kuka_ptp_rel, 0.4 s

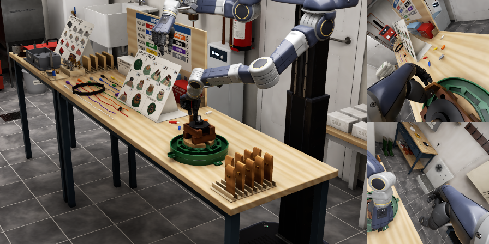R joints 62 91 -72 103 88 -71 11, 500 -212 433, 0 0 -100, 86 50 0, 28, tips 15 17 125, 15 77 125, 6 44 74, -10 40 66, -21 39 60. L joints -1 62 -93 60 100 -50 -59, 403 -157 140, -1 -2 -100, 31 95 -2, 17, tips 15 -31 125, 23 -63 126, 7 -63 125, -10 -41 63, -22 -40 57. Torso joints 786. Base. Camera 1618 1647 979, -50 -78 -37, -84 54 -1

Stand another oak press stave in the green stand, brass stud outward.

R: GRIP(28.0)
L: PTP_REL {A1 0.28, A2 -0.13, A3 0.01, A4 0.03, A5 -0.02, A6 -0.08, A7 -0.26}
L: GRIP(17.4)
L: SET_ring({ring_x 0.0, ring_y 1.1, ring_z 2.3})
L: SET_little({little_x -0.2, little_y 0.1, little_z 1.4})
